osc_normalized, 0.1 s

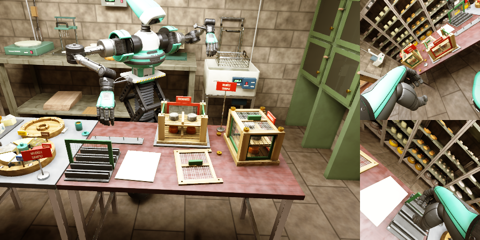R 490 -556 220, 0 1 -100, 80 -60 0, 28, tips 15 25 125, 21 68 125, 4 68 125, -13 68 122, -28 71 110. L 323 306 384, 0 0 -100, -79 61 0, 32, tips 15 -24 124, 21 -70 125, 4 -70 125, -13 -71 122, -28 -73 109. Base. Camera 1419 -1028 766, -63 62 -47, 69 72 3

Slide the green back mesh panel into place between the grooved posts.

[0.001, -0.141, -0.029, 0.000, 0.000, 0.000, 0.42, 0.000, 0.000, 0.000, 0.000, 0.000, 0.000, 0.000, 0.000, 0.000, 0.000, 0.000, 0.000, 0.000, 0.000, 0.000, 0.000, 0.000, 0.000, 0.000, 0.000, 0.000, 0.34, 0.000, 0.000, 0.000, 0.000, 0.000, 0.000, 0.000, 0.000, 0.000, 0.000, 0.000, 0.000, 0.000, 0.000, 0.000, 0.000, 0.000, 0.000]
